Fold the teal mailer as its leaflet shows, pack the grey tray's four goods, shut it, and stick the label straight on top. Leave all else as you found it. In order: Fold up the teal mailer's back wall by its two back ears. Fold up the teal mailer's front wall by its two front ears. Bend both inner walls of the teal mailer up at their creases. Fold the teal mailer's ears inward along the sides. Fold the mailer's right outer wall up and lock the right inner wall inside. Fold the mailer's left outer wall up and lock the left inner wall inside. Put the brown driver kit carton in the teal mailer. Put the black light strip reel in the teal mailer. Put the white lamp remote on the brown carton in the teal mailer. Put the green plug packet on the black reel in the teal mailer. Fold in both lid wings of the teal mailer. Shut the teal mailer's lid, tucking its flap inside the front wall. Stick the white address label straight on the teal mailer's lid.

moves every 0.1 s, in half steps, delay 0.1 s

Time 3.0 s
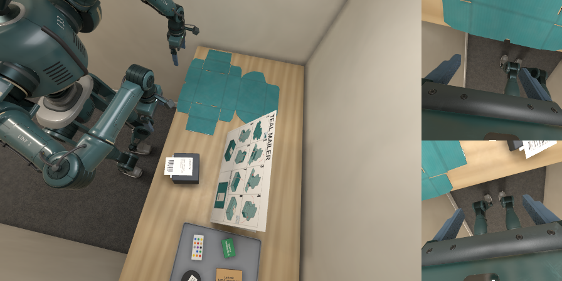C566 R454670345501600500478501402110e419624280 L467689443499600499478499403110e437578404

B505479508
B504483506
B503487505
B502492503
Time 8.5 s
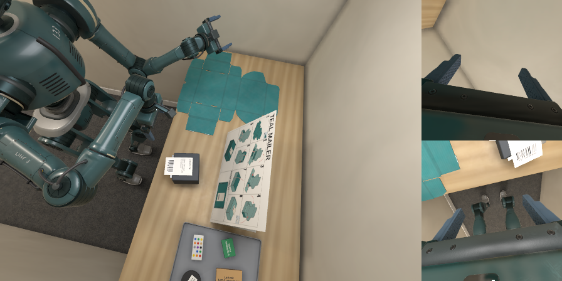C566 R455670337501600500481501402110e422624270 L523652447572512568457430558110e422686421

L556386289624570492500
L529420283623564486500
L503462289622558481500e533460560
L482504303621554477500e530458557
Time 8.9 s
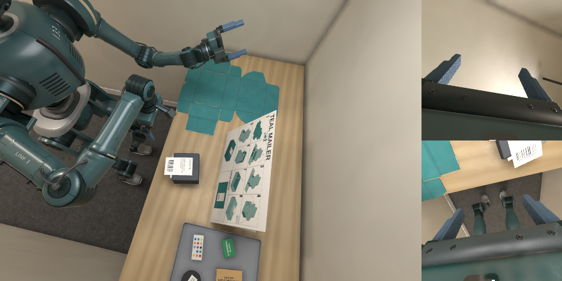C566 R455670337501600500481501402110e422624270 L536628403594470514470405495110e430680434

L464544324617552474500e527456560
L452580350612552471500e525452560
L444604379599552473500e524448554
L445614410586554478500e524444545
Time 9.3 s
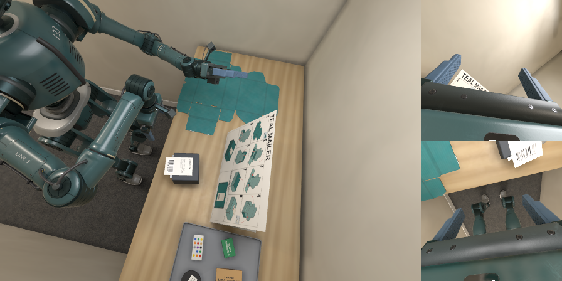C566 R455670337501600500481500402110e422624270 L529637365581470450443443441110e435671446

L449610439572554488500e528442534
L458600463558554497500e530440524
L469584484547548511500e532440512
L480564498538542522500e532438502
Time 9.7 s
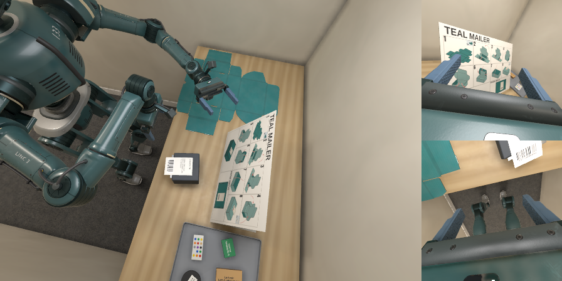C566 R455670337501600500481500402110e422624270 L518661350552501414416483449110e440660453

L489552512535532531500
L495536524531524537500
L501524535533516539500
L508514544535510542500
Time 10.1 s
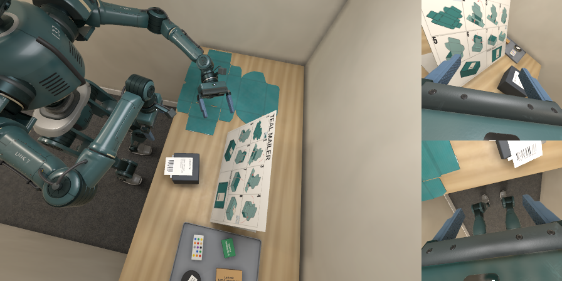C566 R455670337501600500481500402110e422624270 L515673351525532409409475466110e447647453

L510508555537504542500
L512500564537498540500
L513492570536492536500
L510486573536488534500e512440490
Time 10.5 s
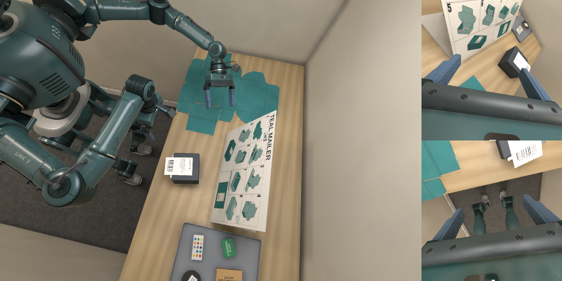C566 R455670337501600500481500402110e422624270 L517675363508559420418458461110e451635450

L509482577539486532500e511438486
L507478579539484528500e509442487
L503480576540484524500e505450485
L501482569537484520500e503452486
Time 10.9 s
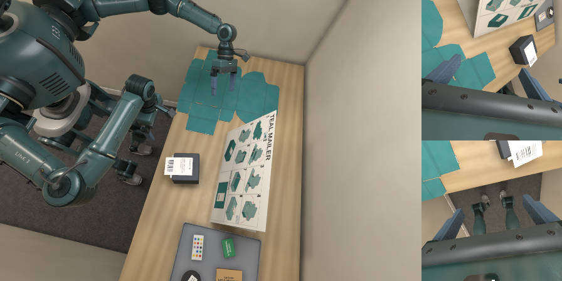C566 R455670337501600500481501402110e422624270 L519671379499580439434454441110e453622448

L499488559534488515500e503458482
L499494549531492508500e501466486
L498498540527496505500e501476486
L496502532526498503500e503478484
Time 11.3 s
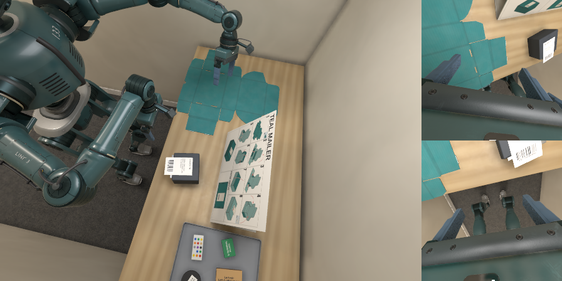C566 R455670337501600500481501402110e422624270 L518669392494592461445464424110e454613445

L497504526522500502500e501482486
L498506522518502502500e500488488
L498506518516502499500e500486490
L499506516515502499500
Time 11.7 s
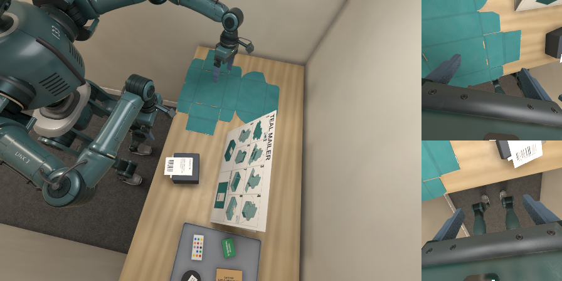C566 R455670337501600500481501402110e422624270 L518669398492597477446476419110e454610442

L499504514512504500500
L500504512510502500500
L498504508506502499500
L499502504504502499500
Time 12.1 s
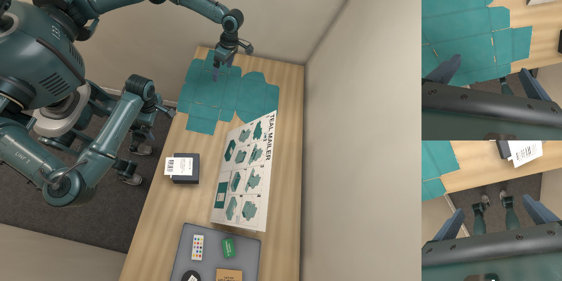C566 R455670337501600500481501402110e422624270 L518671402492599486445484418110e454608441

hold
L500500500502500500500
hold
hold
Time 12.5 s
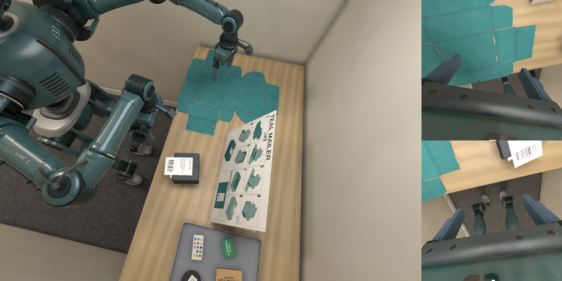C566 R455670337501600500481501402110e422624270 L517671402492599488444486418110e454608440

hold
R497500504502502500500
R494502509505506503500
R491504515509510506500e498500498
R488504520511514508500e500498500
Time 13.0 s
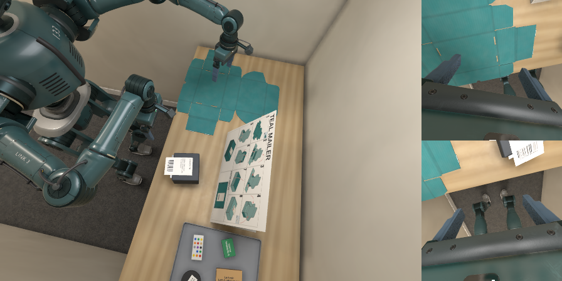C566 R454670338500600502479502402110e422625270 L517671402492599489444486418110e454608440

R484502527514520511500e500498500
R480502537518524514500e500500500
R476502540521530516500e498498498
R473500546524534521500e497502495 Le498494498
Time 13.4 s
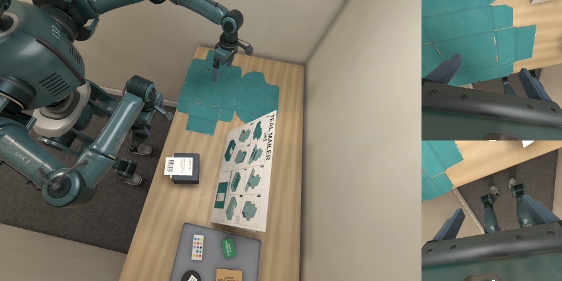C566 R450671345492599515462511408110e422624269 L517671402492599489444486418110e454608440

R471492551526540525500e497502495
R471486555526546532500e497502495
R470484559527550538500e497500495
R471476562526554544500e497502495
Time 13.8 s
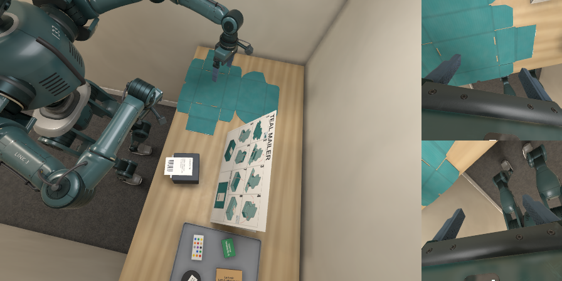C566 R445669355482592534437516424110e421625269 L517671402492599489444486418110e454607440

R475466564527558550500e495502493
R481460566525562558500e497502495
R490454563524566566500e495504493
R501448559524568574500e494504491
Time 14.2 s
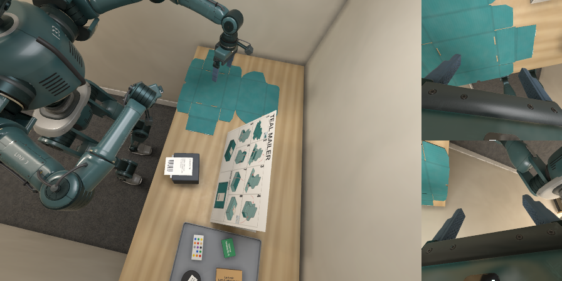C566 R439663368472574561409498460110e421625268 L517671402492599489444486418110e454607440

R511444555523570580500e495502493
R525440550521572588500e494504491 L500500500
R539442540522570596500e495502493
R553446531521570602500
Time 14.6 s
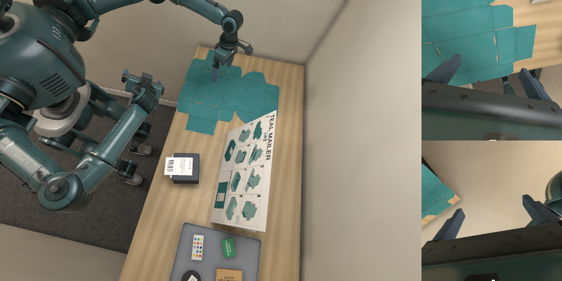C566 R442649381477541588421439507110e420625266 L517671402492599489444486418110e454608440

R569454520522570606500
R578464509525568611500
R588478497526568615500
R596488486529568620500
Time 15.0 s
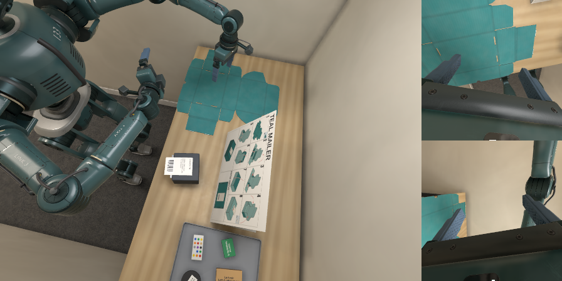C566 R455641385499518598486403517110e419626265 L517671402492599489444486418110e454607440

R598498477534566619500
R598510470538564618500
R592518465542564618500
R585524464546564617500
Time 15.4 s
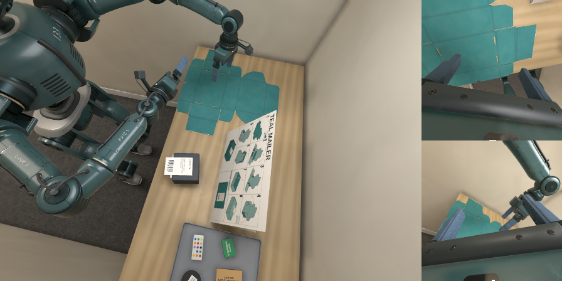C566 R479641380541510591574438474110e419627265 L517671402492599489444486418110e454607440

R572532463549564614500e506506509
R558544463549564612500e507510514
R540552463548562609500e507512514
R521566465544562607500e508508512
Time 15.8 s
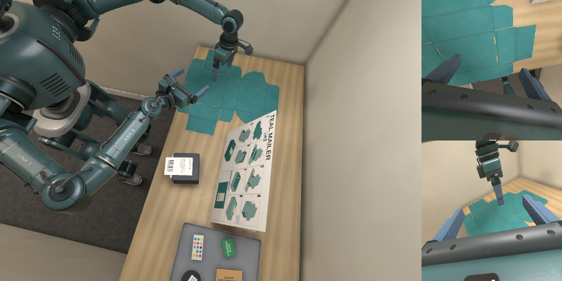C566 R492647373563524574573513433110e420628267 L517671402492599489444486418110e454607440

R507570465535562601500e509504514
R496568460525560593500e509500514
R484564456509552579500
R479554453495542564500
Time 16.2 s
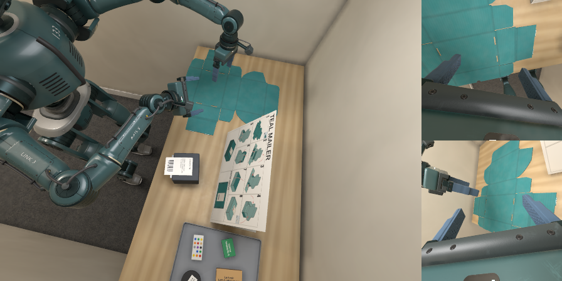C566 R494661365563556554507566425110e422630270 L517671402492599489444486418110e454607440

R477540453486530552500
R473530450479522545500e509486514
R470522453478514540500
R467514459478508537500
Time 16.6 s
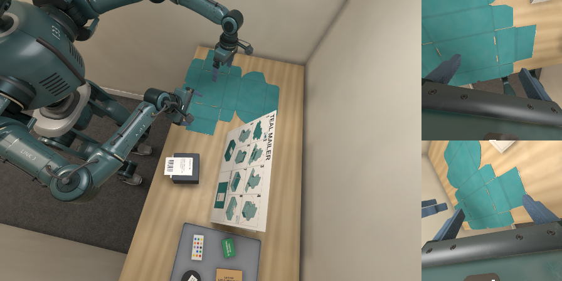C566 R489671354545582534461553424110e423627272 L517671402492599489444486418110e454607440

R469506461479504533500
R470500468482502527500
R469498473485500526500
R472496478487500522500
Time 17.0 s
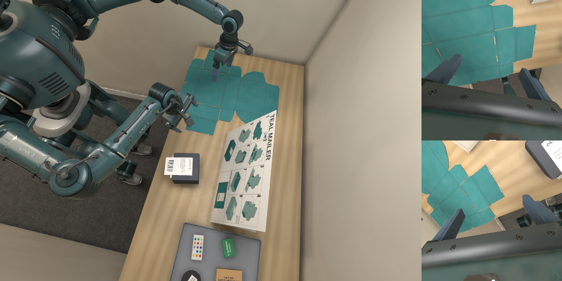C566 R482673346525595520448530420110e425623274 L517671402492599489444486418110e454607440

R477494483492500519500
R482494486493500515500
R486494489494500511500
R491496494
